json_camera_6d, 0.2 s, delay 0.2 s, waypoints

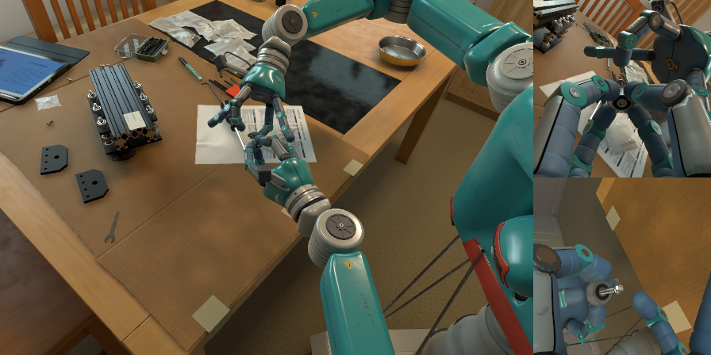R -36 -77 650, -32 94 -11, 52 27 81, 26, tips 0 -20 111, 95 0 110, 0 20 111, -92 0 112. L -12 -55 625, -51 -67 54, 12 -67 -73, 14, tips 0 11 122, 12 0 123, 0 -16 122, -16 0 122. Camera 602, 7 -67 -74
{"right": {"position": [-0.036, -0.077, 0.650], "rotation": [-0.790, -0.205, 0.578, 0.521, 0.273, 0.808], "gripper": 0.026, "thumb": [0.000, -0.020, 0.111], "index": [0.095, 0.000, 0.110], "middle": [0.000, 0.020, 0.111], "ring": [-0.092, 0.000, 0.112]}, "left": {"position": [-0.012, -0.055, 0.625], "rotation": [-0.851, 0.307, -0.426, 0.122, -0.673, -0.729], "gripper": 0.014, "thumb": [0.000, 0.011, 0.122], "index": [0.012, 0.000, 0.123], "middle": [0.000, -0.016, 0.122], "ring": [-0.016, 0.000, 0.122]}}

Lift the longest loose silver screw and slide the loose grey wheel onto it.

{"right": {"position": [-0.037, -0.079, 0.651], "rotation": [-0.815, -0.132, 0.564, 0.516, 0.274, 0.811], "gripper": 0.026, "thumb": [0.000, -0.019, 0.111], "index": [0.097, 0.000, 0.108], "middle": [0.000, 0.020, 0.111], "ring": [-0.094, 0.000, 0.110]}, "left": {"position": [-0.012, -0.055, 0.624], "rotation": [-0.851, 0.307, -0.426, 0.123, -0.673, -0.730], "gripper": 0.001, "thumb": [0.001, 0.005, 0.119], "index": [0.002, -0.002, 0.117], "middle": [0.004, -0.002, 0.115], "ring": [-0.003, -0.004, 0.116]}}
